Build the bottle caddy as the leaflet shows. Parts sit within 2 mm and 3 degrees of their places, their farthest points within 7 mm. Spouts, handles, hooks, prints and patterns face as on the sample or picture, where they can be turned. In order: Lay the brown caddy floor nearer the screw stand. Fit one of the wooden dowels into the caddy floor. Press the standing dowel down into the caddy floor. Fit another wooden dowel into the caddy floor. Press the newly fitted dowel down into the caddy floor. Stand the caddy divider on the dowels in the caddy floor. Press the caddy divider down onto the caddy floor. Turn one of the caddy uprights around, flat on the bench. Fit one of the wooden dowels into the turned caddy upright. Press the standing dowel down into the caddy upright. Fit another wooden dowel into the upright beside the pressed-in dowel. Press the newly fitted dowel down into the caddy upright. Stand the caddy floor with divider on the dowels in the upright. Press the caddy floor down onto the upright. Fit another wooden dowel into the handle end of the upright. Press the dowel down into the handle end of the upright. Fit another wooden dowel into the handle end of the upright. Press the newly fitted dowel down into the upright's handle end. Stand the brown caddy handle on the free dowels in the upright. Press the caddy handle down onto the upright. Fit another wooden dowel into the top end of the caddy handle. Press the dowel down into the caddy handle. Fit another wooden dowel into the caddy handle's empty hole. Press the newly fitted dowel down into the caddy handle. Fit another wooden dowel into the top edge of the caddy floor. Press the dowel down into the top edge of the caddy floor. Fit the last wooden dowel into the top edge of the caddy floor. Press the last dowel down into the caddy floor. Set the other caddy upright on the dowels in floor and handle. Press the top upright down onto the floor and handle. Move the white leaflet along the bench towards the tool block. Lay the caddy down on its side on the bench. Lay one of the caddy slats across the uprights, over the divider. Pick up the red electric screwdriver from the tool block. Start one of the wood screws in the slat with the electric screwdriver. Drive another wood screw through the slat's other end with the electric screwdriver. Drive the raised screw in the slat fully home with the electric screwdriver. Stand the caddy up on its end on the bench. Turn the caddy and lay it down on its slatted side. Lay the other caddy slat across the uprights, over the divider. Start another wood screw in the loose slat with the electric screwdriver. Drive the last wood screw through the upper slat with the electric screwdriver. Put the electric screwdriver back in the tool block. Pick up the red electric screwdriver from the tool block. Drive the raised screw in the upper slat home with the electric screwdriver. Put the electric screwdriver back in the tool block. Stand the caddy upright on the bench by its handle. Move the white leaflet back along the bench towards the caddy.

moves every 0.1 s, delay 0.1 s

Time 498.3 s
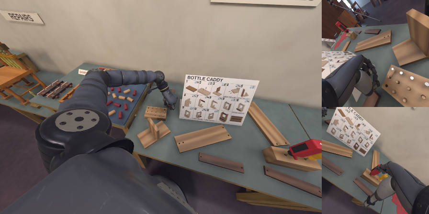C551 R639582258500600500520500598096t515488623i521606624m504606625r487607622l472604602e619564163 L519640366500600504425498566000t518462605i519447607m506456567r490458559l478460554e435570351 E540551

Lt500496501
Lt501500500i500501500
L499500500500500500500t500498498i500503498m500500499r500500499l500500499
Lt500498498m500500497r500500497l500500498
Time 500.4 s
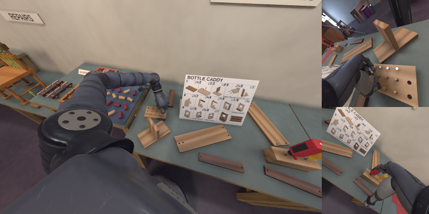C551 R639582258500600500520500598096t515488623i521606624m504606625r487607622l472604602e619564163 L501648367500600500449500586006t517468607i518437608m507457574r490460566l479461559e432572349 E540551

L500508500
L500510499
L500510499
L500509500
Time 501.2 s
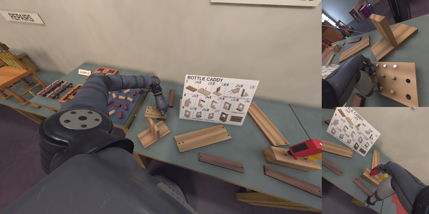C551 R639582258500600500520500598096t515488623i521606624m504606625r487607622l472604602e619564163 L502653367500600500450500587005t517468607i518438607m507457574r490460566l479461559e434575349 E540551

Lt500496500i500503501
Lt500495500i500504501
Li500504501
Li501505501
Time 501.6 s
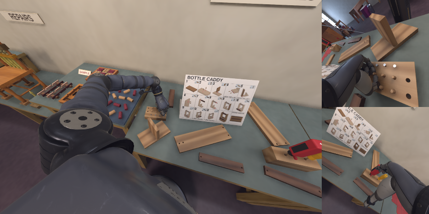C551 R639582258500600500520500598096t515488623i521606624m504606625r487607622l472604602e619564163 L502653367500600500450500587000t517464607i518442608m507457574r490460566l479461559e434575349 E540551

Li501505500
Lt500503500i500501500
Lt501500498i500501498r500500499
Lt501497497i500503498m500500497r500500497l501500497
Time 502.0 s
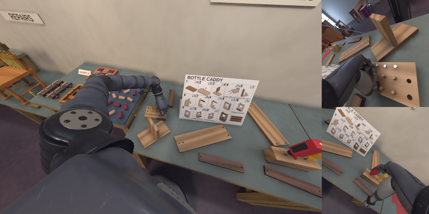C551 R639582258500600500520500598096t515488623i521606624m504606625r487607622l472604602e619564163 L502653367500600500450500587000t517466607i519444608m507457574r490460566l479461559e434575349 E540551

hold
Li501504499m500500497r500500497
Lt501497499m500500497r500500497l501500498
Lm500500497r500500497l500500498
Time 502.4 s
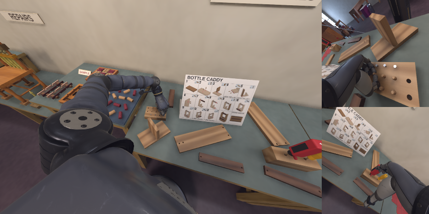C551 R639582258500600500520500598096t515488623i521606624m504606625r487607622l472604602e619564163 L502654367500600500450500587000t518464605i519445607m507457570r490460562l479461556e434575349 E540551

Lt500496499i500504499m500500497r500500497l500500498
Lm500500497r500500497l500500498
hold
Lm500500497r500499498l500499498
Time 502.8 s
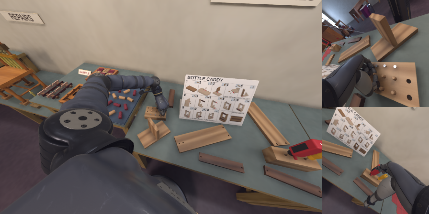C551 R639582258500600500520500598096t515488623i521606624m504606625r487607622l472604602e619564163 L502653367500600500450500587000t517464606i519446607m507456566r491460559l479461554e434575349 E540551

hold
hold
Lm500499498r499499498l500499499
hold
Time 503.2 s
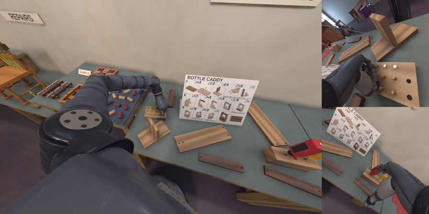C551 R639582258500600500520500598096t515488623i521606624m504606625r487607622l472604602e619564163 L502653367500600500450500587000t517464606i519446607m507456564r490459557l479460552e434575349 E540551

L500499500
L500497500r500498499l500499499
L500491500
L501485500e496491501
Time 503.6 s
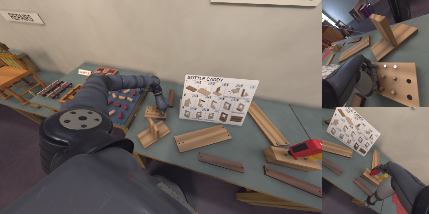C551 R639582258500600500520500598096t515488623i521606624m504606625r487607622l472604602e619564163 L501652367500600500450499587000t517464606i519446608m507456563r490457556l478458551e433574349 E540551

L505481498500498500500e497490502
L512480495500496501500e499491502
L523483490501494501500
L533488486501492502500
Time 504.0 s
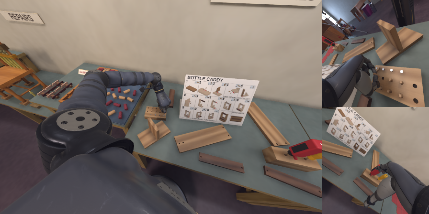C551 R639582258500600500520500598096t515488623i521606624m504606625r487607622l472604602e619564163 L507644365499600501445498584000t517464606i519446608m507456563r490457556l478458551e433571350 E540551

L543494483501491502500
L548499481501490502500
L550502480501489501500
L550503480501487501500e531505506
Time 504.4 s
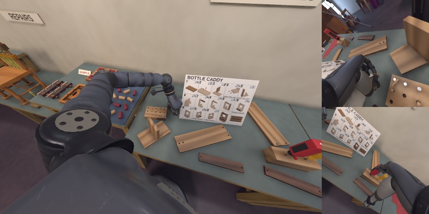C551 R639582258500600500520500598096t515488623i521606624m504606625r487607622l472604602e619564163 L526643357495600502434495575000t517462605i519448607m507456563r490457556l478458551e443574352 E540551

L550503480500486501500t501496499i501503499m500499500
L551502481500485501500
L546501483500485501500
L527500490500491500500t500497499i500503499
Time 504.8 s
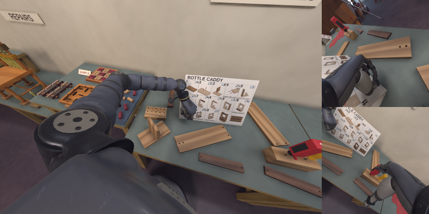C551 R639582258500600500520500598096t515488623i521606624m504606625r487607622l472604602e619564163 L547644349493600501420494559000t518460605i520449607m507455563r490457556l478458551e457576354 E540551

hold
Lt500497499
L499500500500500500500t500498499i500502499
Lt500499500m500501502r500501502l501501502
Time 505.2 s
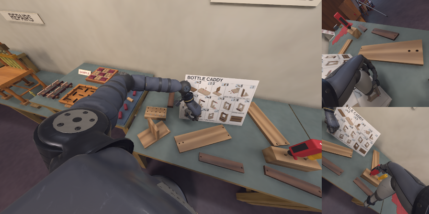C551 R639581258500600500520500598096t515488623i521606624m504606625r487607622l472604602e620564163 L549644348493600501418494557000t517460605i519449607m507455563r490457556l478458551e459576354 E540551

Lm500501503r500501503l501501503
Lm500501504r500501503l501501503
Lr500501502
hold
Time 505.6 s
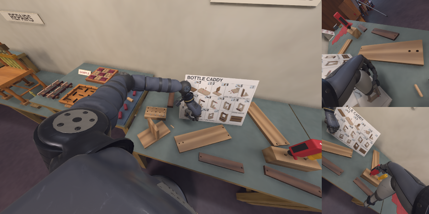C551 R639582258500600500520500598096t515488623i521606624m504606625r487607622l472604602e619564163 L549644348493600501418494557000t517461606i519449607m507456567r490458559l479459554e459576354 E540551

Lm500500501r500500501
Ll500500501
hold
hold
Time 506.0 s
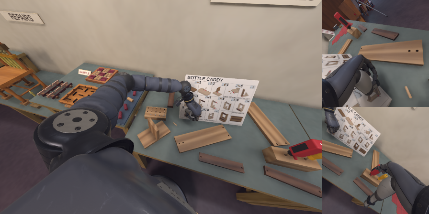C551 R639582258500600500520500598096t515488623i521606624m504606625r487607622l472604602e619564163 L549644348493600501418494557000t517461606i519449607m507456567r490458560l478459555e459576354 E540551

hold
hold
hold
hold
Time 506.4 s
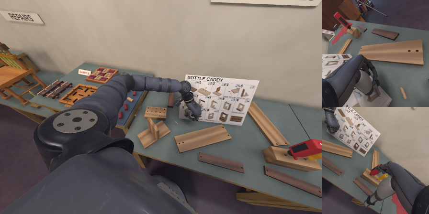C551 R639582258500600500520500598096t515488623i521606624m504606625r487607622l472604602e619564163 L549644348493600501418494557000t517461606i519449607m507456567r490458560l478459555e459576354 E540551

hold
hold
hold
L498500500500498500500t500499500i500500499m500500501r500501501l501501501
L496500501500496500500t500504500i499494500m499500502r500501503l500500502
